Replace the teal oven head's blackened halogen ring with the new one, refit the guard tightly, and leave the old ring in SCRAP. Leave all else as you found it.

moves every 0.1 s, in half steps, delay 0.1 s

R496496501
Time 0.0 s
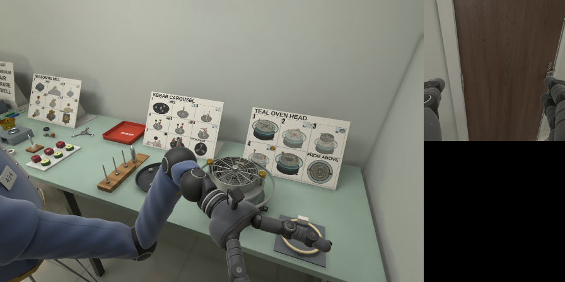C532 R536601307566508425425505434152t500408677i515590678m485590678e437691386

R496494501
R498486501e501492496
R498478500e501482496
R496468499e499472496
R496460501e499466498
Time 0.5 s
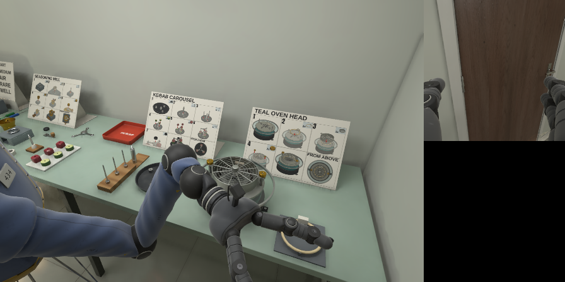C532 R537598307566508425425505434152t500408677i515590678m485590678e437689386

R496450501e502458499
R496444501e508452502
R496444501e508452502
R498450501e502456499
R498454500e500458498
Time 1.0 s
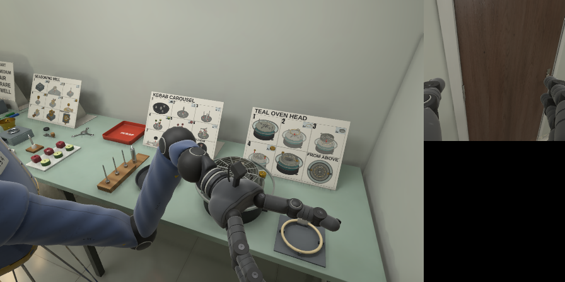C532 R536585307566508425425505434152t500408677i515590678m485590678e438677387

R496454499e500458498
R496452501e500458498
R496454501e499460496
R496454501e499460496
R496454501e501458496
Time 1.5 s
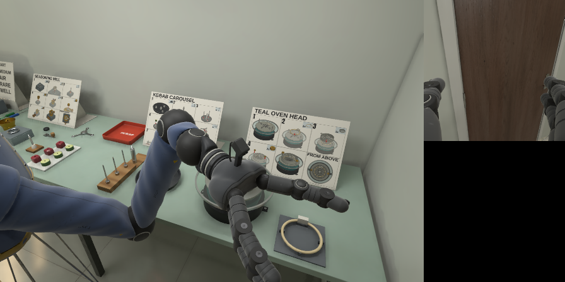C532 R536572307566508425425505434152t500408677i515590678m485590678e438663387

R498454501e501460496
R498454500e500460498
R496456499e499460496
R496452501e500456498
R496450501e502458499
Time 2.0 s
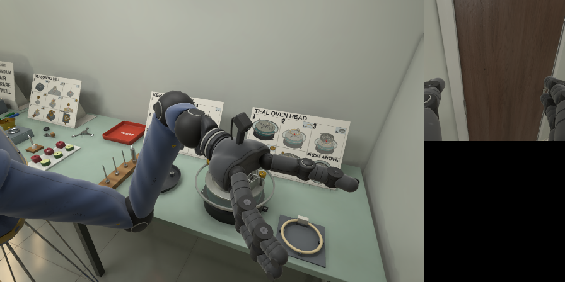C532 R537561307566508425425505434152t500408677i515590678m485590678e438651387

R496454501e501460496
R496456501e501460496
R496456501e499460496
R496454501e499460496
R496454501e499458496
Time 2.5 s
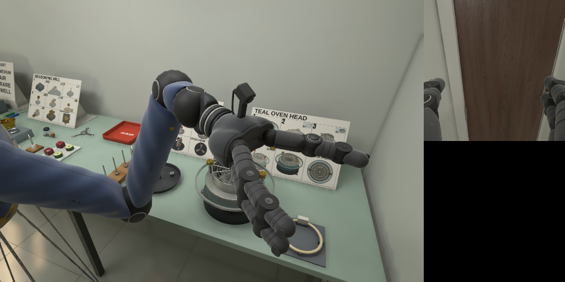C532 R536549307566508425425505434152t500408677i515590678m485590678e438640387

R496452501e500458498
R496452501e502458499
R496458501e499462496
R496466501e492468490
R498476500e494478490
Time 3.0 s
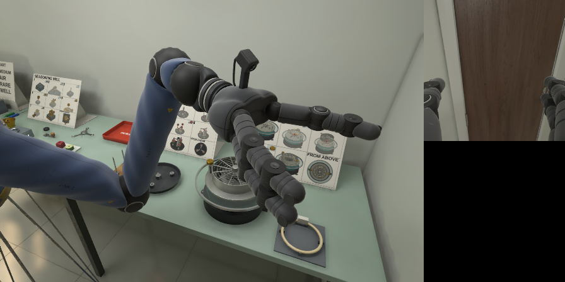C532 R536539307566508425425505434152t500408677i515590678m485590678e437629386

R496484499e499488496
hold
hold
hold
hold
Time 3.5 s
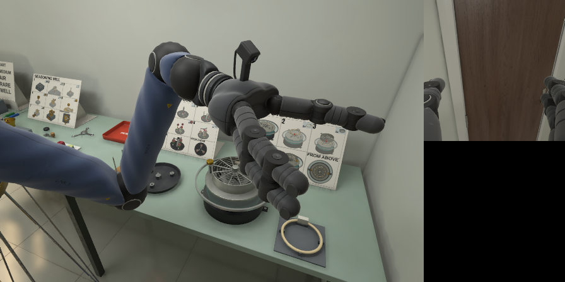C532 R536537307566508425425505434152t500408677i515590678m485590678e437627386

R500490508500494500500t500504500i500496500m500496500e497494512
R505484515500486502500t500512500i500488500m500488500e496486526
R508480525499480504500
R511478529497476503500t500510499i500490499m500490499
R517474533496472501500t500507499i500490499m500490499
R519472533496468499500t500506500i500489500m500489500
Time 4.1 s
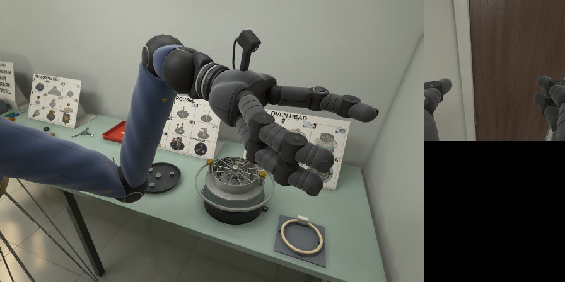C532 R539534312575509434434503425134t500421677i515577678m485577678e437624391

R517472533492468498500t500506500i500488500m500488500
R516472535491468496500t500507500i500487500m500487500
R516472535489470493500t500508500i500488500m500488500
R518472535488470489500t500508500i500488500m500488500
R518474535487470487500t500508500i500488500m500488500
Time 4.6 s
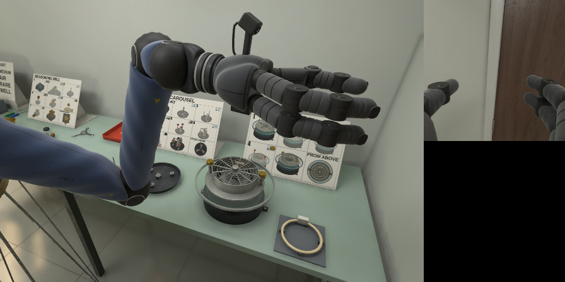C532 R546527322591502459459497409101t500433677i515557678m485557678e439627383

R518474535485472486500t500509500i500488500m500488500e490560395
R518474537485474484500t500509500i500488500m500488500e487562374
R515474541483472484500t500510500i500488500m500488500e492566334
R515474541483474484500t500510500i500488500m500488500
R513476538483474484500t500511500i500488500m500488500
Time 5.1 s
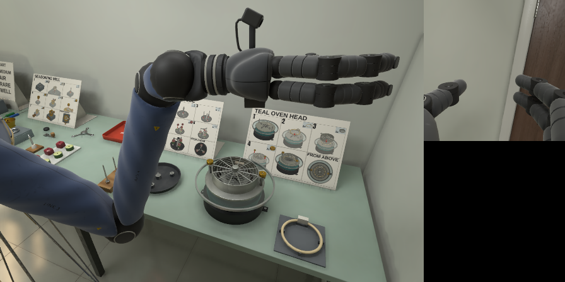C532 R552520332597487482480488403070t500447677i515539678m485539678e438641353

R513478540483474484500t500512500i500489500m500489500
R511478542481476485500t500512500i500495500m500495500
R507478541482476488500t500512500i500496500m500496500
R504480542482476490500t500512500
R501482539483476492500t500504499i500496499m500496499
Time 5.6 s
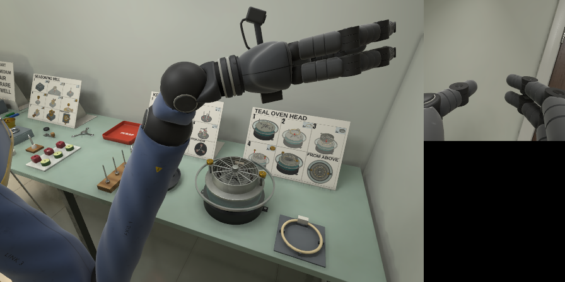C532 R557515342597475503497475403040t500464677i515528678m485528678e441643309

R499484537483476494500t500517495i500485496m500485496
R498486534484474496500t500503499i500498499m500498499
R494486532486474499500t500517495i500490497m500490497
R491490531487474501500t500496502i500507502m500507502
R489490528487474503500
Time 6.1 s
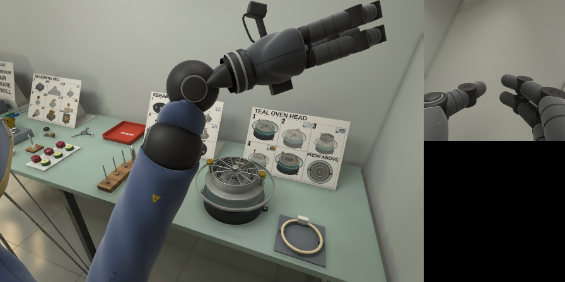C532 R558512350594474523512464408020t500477674i515520676m485520676e446633277

R488492526486472505500
R486494523488472505500t500497502
R485496521490470508500t500499501
R483498519491470510500
R482498516493470511500
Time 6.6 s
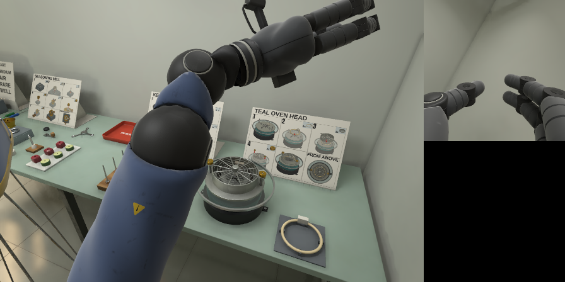C532 R555510356587480545533456417030t500473677i515525678m485525678e451610245

R482500516494470509500
R482498516494468507500
R482500516497468505500
R482500516499470504500
R481502520497470503500
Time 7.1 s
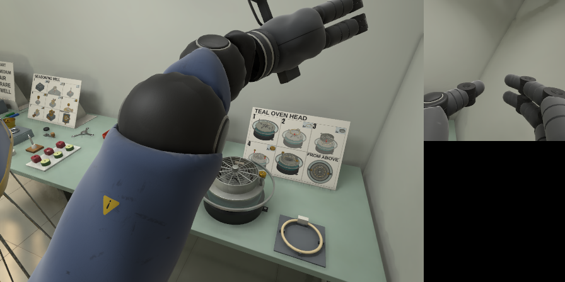C532 R551511361573488567557456430030t500473677i515525678m485525678e452594229

R480500524495470503500
R481500526496470501500
R480502532496470501500
R479506538491470502500
R475506543489472502500
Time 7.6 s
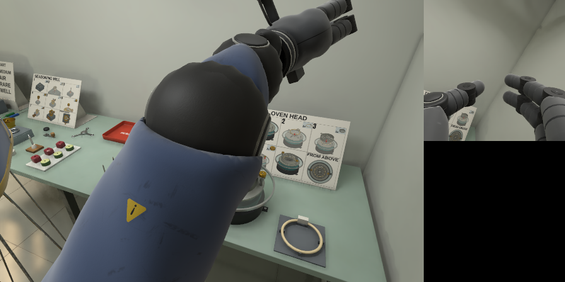C532 R546512369551492586575455451030t500473677i515525678m485525678e455586226

R476508548487472503500e531442489
R475508554483472502500e539428491
R477508554481474504500
R480510551481478504500
R484508541483480504500
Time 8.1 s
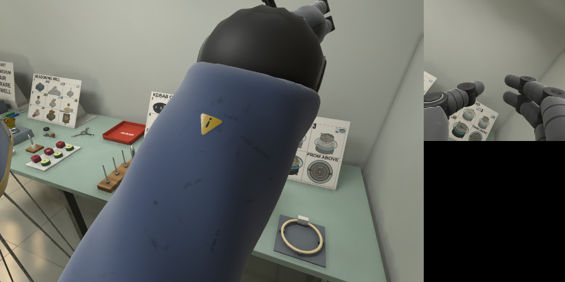C532 R541516383529506596585453477030t500473677i515525678m485525678e467568225

R485506538485482503500
R485504536485484503500
R485506536483486504500e546482542
R487504536483486504500
R487506538483486504500
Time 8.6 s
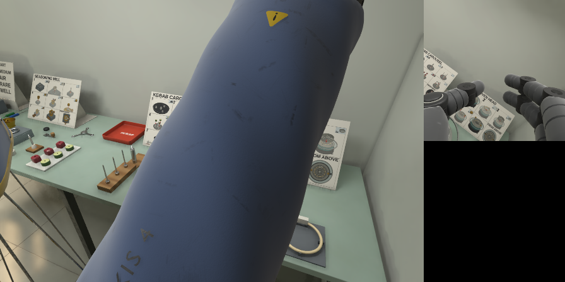C532 R538519393514521597589454497030t500473677i515525678m485525678e479561235

R489504536481486504500
R485506538481486504500
R487506538481486504500
R486506540480486506500
R486506542478484505500
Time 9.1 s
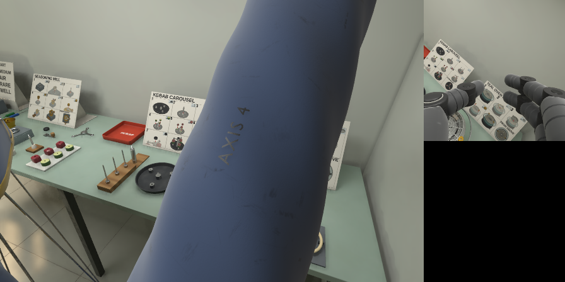C532 R535522403500536593590459516030t500473677i515525678m485525678e492555250

R487506546476484505500
R487506544476484507500e548452575
R488506542478484507500e541438561
R488504534480486506500e530442546
R490502526485490503500e522454536
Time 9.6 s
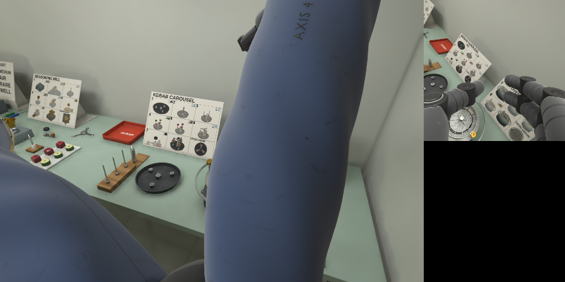C532 R533525414483553583588470537030t500473677i515525678m485525678e504542268

R492500517491494502500e513470522
hold
R496498501498500500500
hold
hold
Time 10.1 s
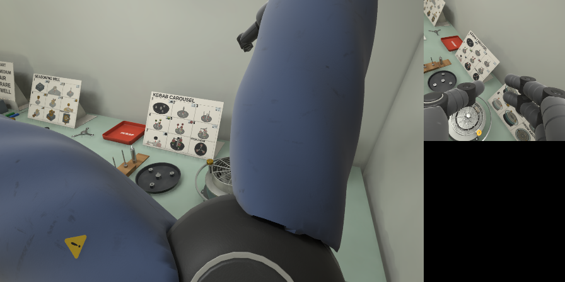C532 R532526417479557579587473542030t500473677i515525678m485525678e506538271

hold
hold
R493494502
R491492502
hold
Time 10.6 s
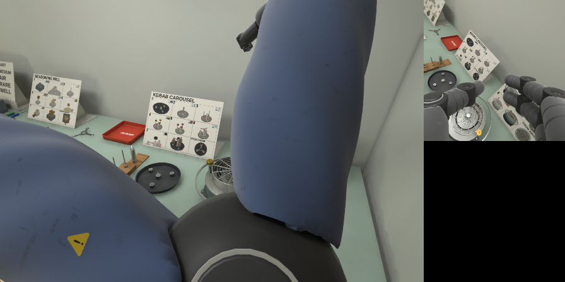C532 R531526417479558579587473542030t500473677i515525678m485525678e506538272

hold
hold
B500499503
B501497512
B503493524
B504489537
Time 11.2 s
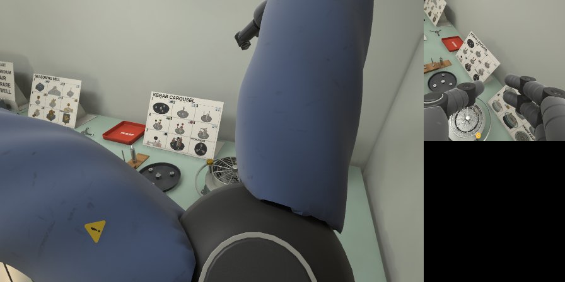C532 R530525423477557578585473545030t500473677i515525678m485525678e510538277

B505486549
B506484559
B508481567
B508479573
B509479576
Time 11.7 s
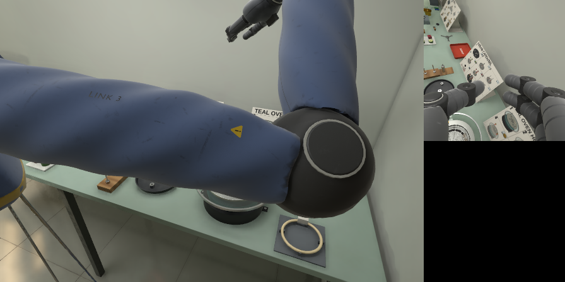C532 R519526461460557571573473563030t500473677i515525678m485525678e532538314

B509479577
B509479576
B508480571
B507482565
B506484556
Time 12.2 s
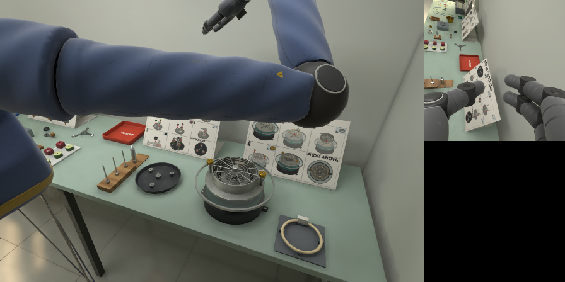C532 R498526499443558559555473579030t500473677i515525678m485525678e545538355

R495496497 B505487545
B504491533
B502495521
hold
hold
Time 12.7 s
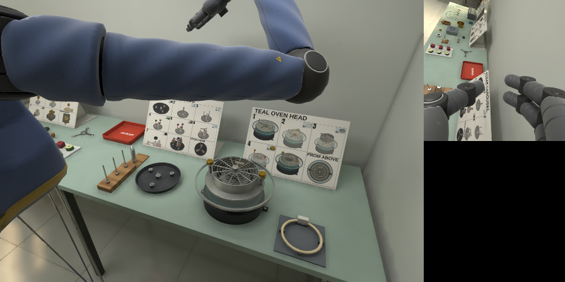C532 R483526517436558551545473585030t500473677i515525678m485525678e549538384

hold
hold
hold
hold
hold
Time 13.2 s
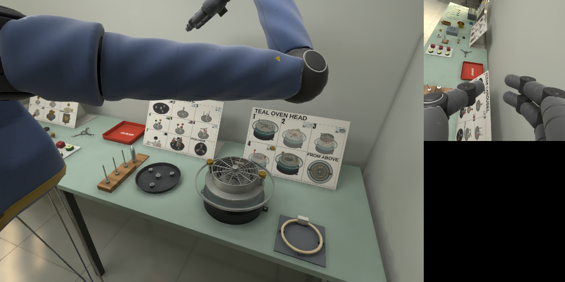C532 R483526516436558551545473585030t500473677i515525678m485525678e549538384

hold
R506510483497500497500e511480470
R519528465492502492500e522454444
R533542446489502487500e525440420
R541556434487502487500e525436411
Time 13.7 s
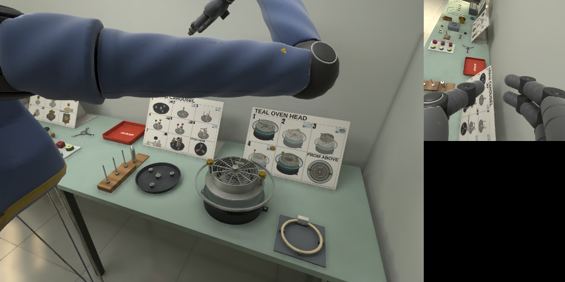C532 R487532510440563549544475586030t500473677i515525678m485525678e552530374

R548564427483502484500e518446418
R549570423482502481500e511470435
R547574423480504481500
R545572422480504481500
R541572421480504481500e505480446
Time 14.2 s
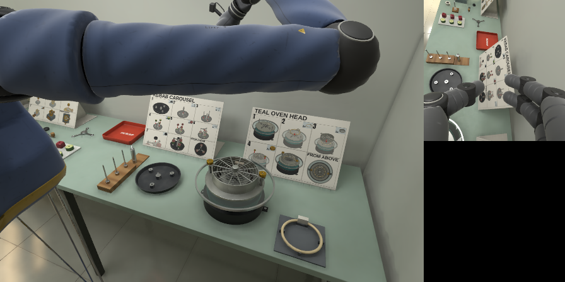C532 R501551490452579539544483588030t500473677i515525678m485525678e555523356

R541570421482502481500e507478446
R540570419482502479500e503488451
R538574419480504479500e503486453
R536576418480504479500e501478451
R536574418482504479500
